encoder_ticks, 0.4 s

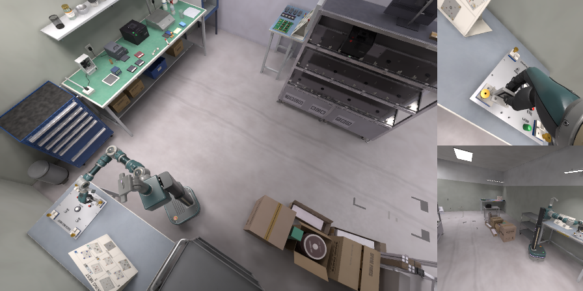R joints 77 67 -81 95 91 -51 -10, 579 -273 979, 0 0 -100, 82 58 0, 3, tips 15 37 124, 24 54 126, 6 55 125, -10 43 56, -22 42 51. Torso joints 722. Base. Camera -263 452 2585, -21 -36 -91, -87 49 1
2929,2812,1122,3127,3080,1469,1934,3,15,37,124,24,54,126,6,55,125,-10,43,56,-22,42,51,722,0,0,2048

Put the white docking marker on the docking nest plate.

2912,2793,1082,2989,3101,1532,1906,0,18,52,119,22,45,122,6,49,122,-11,42,56,-22,42,51,720,0,0,2048
